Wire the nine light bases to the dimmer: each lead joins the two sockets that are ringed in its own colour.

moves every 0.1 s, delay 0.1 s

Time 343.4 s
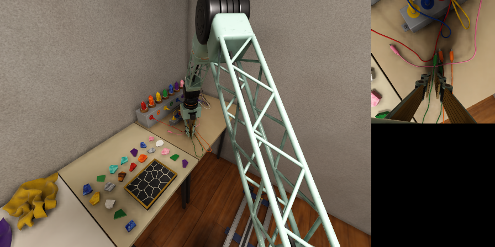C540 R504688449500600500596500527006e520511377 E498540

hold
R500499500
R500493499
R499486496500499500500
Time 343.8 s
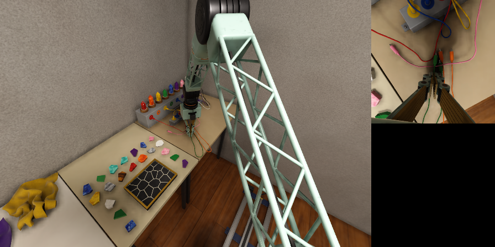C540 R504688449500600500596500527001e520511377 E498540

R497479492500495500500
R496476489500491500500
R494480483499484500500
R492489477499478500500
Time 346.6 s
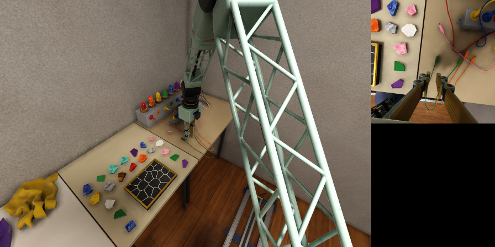C540 R503673428500600500559500580022e520492361 E498540

hold
hold
R500495500500499500500
R498489501
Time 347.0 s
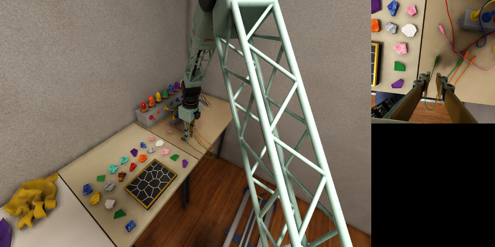C540 R503672428500600500559500581022e520492361 E498540

R492485506500497502500
R485486513501494504500
R477491522502489506500
R470495528503486508500
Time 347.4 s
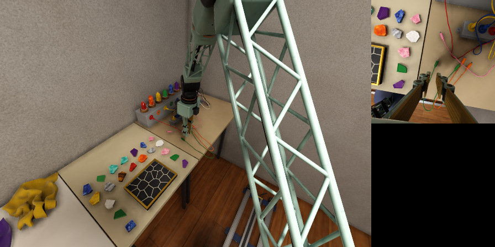C540 R498666432496600501553501585022e520490359 E498540

R466500531503485509500
R465500532503484510500
R464501533504483511500
R465503533504484511500
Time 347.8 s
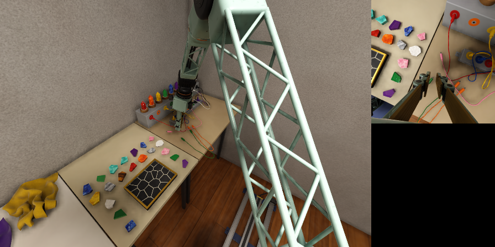C540 R483665445484599502531503595022e518495364 E498540

R469506529504486510500
R474511524504488510500
R484519515504490509500
R493526508503492507500
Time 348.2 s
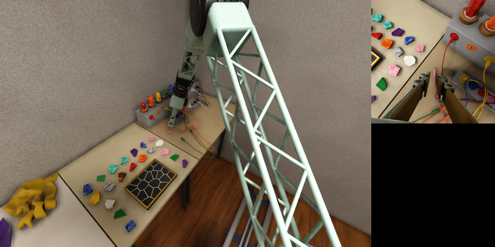C540 R471669457472596501510502599022e516506372 E498540

R497533502503495505500
R497537500502497503500
R498530500
R499520500
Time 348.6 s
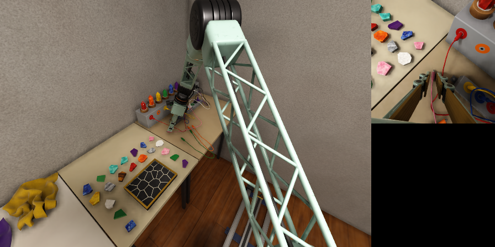C540 R469683458467594500502501600022e516515379 E498540

R500508500
R500504500
hold
hold
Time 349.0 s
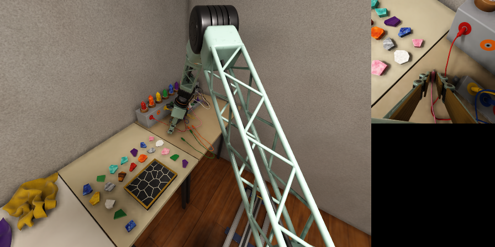C540 R469687458466594501503500600022e516519381 E498540

hold
R500500500500500501478
hold
R500500500500500500500
hold
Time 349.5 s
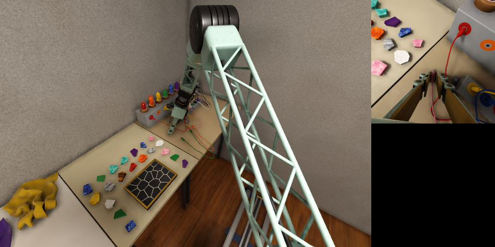C540 R468687458466594501503500600019e516519381 E498540

R500500500
hold
R500497499
R501491498
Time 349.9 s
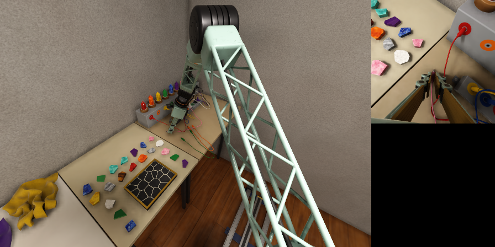C540 R468687458466594501503500600011e516519381 E498540

R503479497
R507466496
R513456497
R521451501500501499500
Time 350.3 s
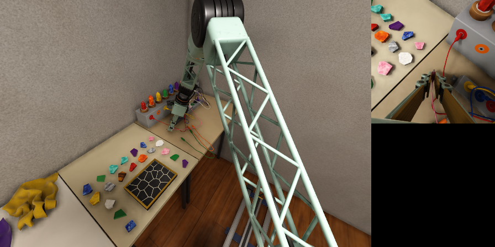C540 R470678456466594502503499600011e518512377 E498540

R528452508502503499500
R533458516503505498500
R536470527505507498500
R536482536506507497500
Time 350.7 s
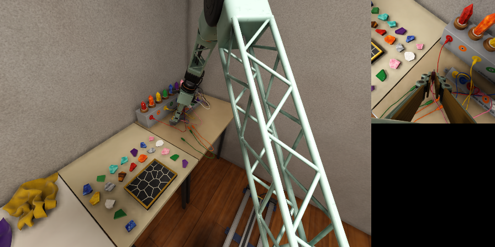C540 R481658460467594507508495600011e526499369 E498540

R536491543507508497500
R534497546507508497500
R534500548508509497500
R533502549509509497500
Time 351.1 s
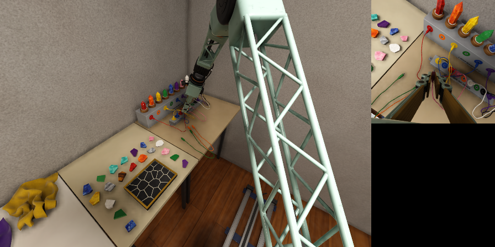C540 R495652475471594516517489598011e533500370 E498540

R533501548510509497500
R533501548510509496500
R532501548509509496500
R531502549509509497500
